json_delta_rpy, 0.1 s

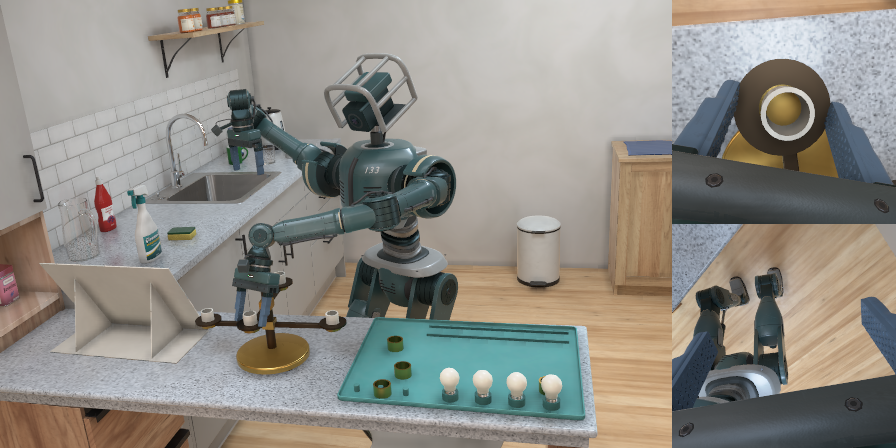R 330 -262 437, 0 0 -100, 0 -100 0, 110. L 657 126 176, 39 9 -92, 23 -97 1, 66. Base. Camera 1530 1430 920, -64 -70 -32, -72 69 -9

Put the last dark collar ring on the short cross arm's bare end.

{"left": {"grip": 0.78}}
